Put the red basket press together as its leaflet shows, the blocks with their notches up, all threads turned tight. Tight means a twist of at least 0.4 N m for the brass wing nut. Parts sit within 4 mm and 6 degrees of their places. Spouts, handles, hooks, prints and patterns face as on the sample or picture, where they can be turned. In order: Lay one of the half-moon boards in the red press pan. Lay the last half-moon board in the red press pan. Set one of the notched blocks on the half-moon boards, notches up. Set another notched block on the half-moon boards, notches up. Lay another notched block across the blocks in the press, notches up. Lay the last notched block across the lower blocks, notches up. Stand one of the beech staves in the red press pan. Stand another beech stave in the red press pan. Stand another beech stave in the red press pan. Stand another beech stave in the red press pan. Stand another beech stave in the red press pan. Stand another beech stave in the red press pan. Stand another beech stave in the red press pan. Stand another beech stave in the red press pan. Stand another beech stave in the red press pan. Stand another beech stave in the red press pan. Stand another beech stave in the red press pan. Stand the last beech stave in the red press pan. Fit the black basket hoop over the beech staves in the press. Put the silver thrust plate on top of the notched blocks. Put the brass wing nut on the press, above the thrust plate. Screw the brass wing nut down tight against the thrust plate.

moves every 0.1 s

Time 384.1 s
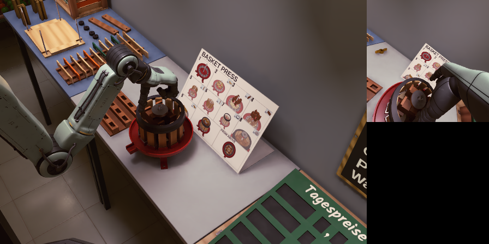C546 R481720489501600502580498560081t520488648i520624649m508552589r487549579e406720429

Rt499499500
R500500502t500503501i500496501
R500500506501500500500t500507501i500493501
R499500516502501501500t500510501
R498500530503501503500t499505500i499500499
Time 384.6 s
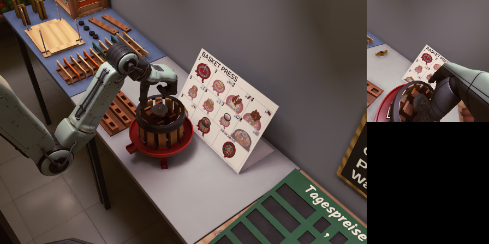C546 R481720494499600504581498559067t520496649i520612652m508552589r487549579e407720430

R497500543505501504500t499504500
R495500553506501504500
R494500557506501505500t500502500i500505498
R495499558507502505500i500505498
R495501558508502504500i500508498
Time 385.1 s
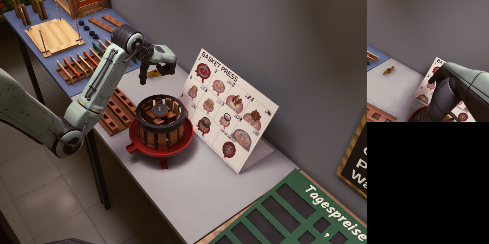C546 R478720524490599514582500557064t519499649i520612652m508552589r487549579e413715443

R495505558508502504500t500505501i500503500m500500498r500500499
R494516558507502505500t500500499i500506498m500500501r500500501
R494529559507501505500t500499500i500502499m500500501r500500501
R495539556508501504500i500499499
R496542551508502503500t500499500i500496500
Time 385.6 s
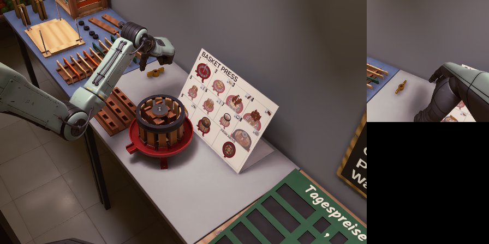C546 R475734557482595526584501555066t519499649i520615650m508552590r487549580e415710454

R496541547507502503500t500505501i500497501m500500499r500500499
R496537543506502503500t500500499i500500499m500500499
R496534538506502502500t500501500i500499500
R496532536506502502500t500505500i500494500m500500498r500500498
R497529531505501502500t500499500i500501500m500500501r500500501
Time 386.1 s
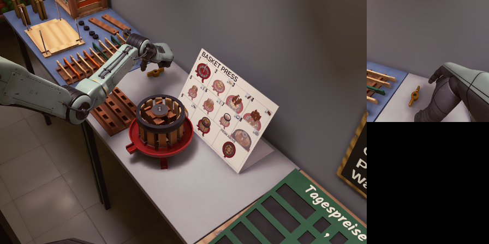C546 R472754579477591535585501553059t519503649i520610651m508552588r487549578e417704465

R498525525504501501500t500497500i500502500r500500501
R499523522503501501500
R499520519503501501500
R500514514
R500508507502501500500
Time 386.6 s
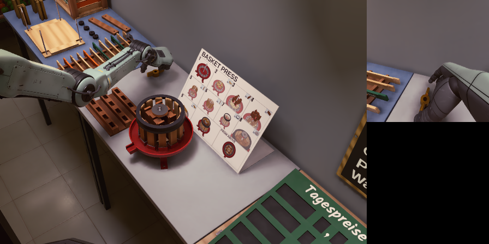C546 R471764590475589539585500552065t519499649i520614650m508552590r487549580e420696475

R500503503
hold
hold
hold
hold
R501500499
